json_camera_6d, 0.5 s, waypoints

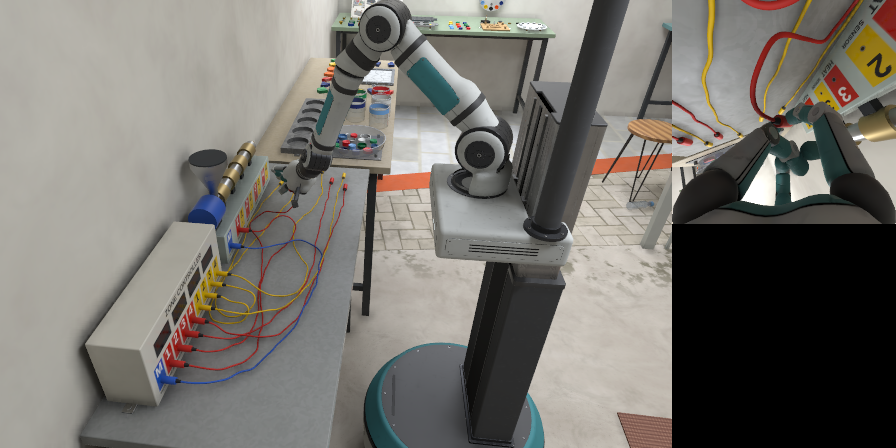R -150 -117 1590, -39 27 88, -39 -91 10, 38, tips 0 28 100, 12 0 143, 16 22 107, -17 21 107, -13 -1 143. Base. Camera 872, 0 -83 -56
{"arm": {"position": [-0.150, -0.117, 1.590], "rotation": [-0.834, 0.307, -0.459, -0.393, -0.914, 0.104], "gripper": 0.038, "thumb": [0.000, 0.028, 0.100], "index": [0.012, 0.000, 0.143], "middle": [0.016, 0.022, 0.107], "ring": [-0.017, 0.021, 0.107], "little": [-0.013, -0.001, 0.143]}, "base": [0.000, 0.000, 0.000]}

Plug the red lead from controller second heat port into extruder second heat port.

{"arm": {"position": [-0.176, -0.082, 1.553], "rotation": [-0.505, 0.481, -0.716, -0.625, -0.777, -0.081], "gripper": 0.038, "thumb": [0.000, 0.028, 0.100], "index": [-0.005, 0.001, 0.132], "middle": [0.016, 0.021, 0.108], "ring": [-0.016, 0.022, 0.108], "little": [0.004, 0.000, 0.132]}, "base": [0.000, 0.000, 0.000]}
